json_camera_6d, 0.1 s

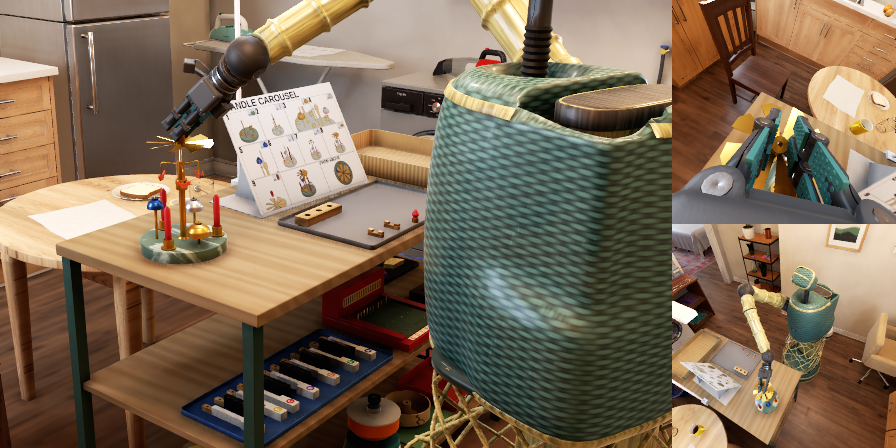R -334 -207 1866, -69 53 49, 40 -29 87, 20. Base. Camera 708, 2 -94 -33
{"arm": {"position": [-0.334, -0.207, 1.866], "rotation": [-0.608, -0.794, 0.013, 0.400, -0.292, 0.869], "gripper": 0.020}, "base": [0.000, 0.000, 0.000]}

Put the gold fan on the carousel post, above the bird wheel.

{"arm": {"position": [-0.335, -0.193, 1.872], "rotation": [-0.608, -0.794, 0.014, 0.400, -0.291, 0.869], "gripper": 0.000}, "base": [0.000, 0.000, 0.000]}
